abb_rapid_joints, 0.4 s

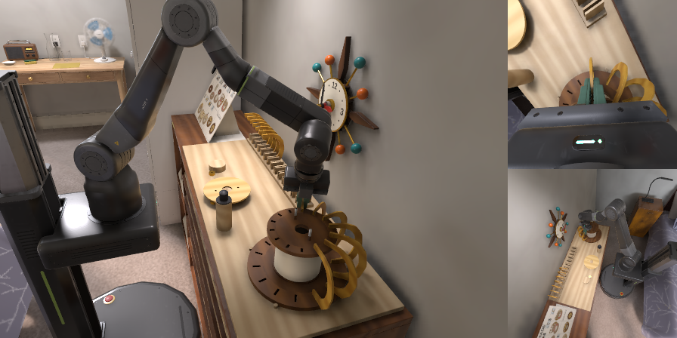R joints 25 44 75 19 63 -98, 557 -226 147, 12 27 -96, 90 -44 0, 5. Torso joints 469. Base. Camera 196 -855 655, 28 82 -49, 95 -31 4
MoveAbsJ [24.9,43.7,74.5,19.3,63.0,-98.0], vmax, fine, tool0;
g_MoveTo 4.5;
Set_torso [468.7];
Set_base [0.0,0.0,0.0];

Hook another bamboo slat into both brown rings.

MoveAbsJ [25.0,43.8,74.4,19.3,63.1,-98.0], vmax, fine, tool0;
g_MoveTo 19.5;
Set_base [0.0,0.1,0.0];
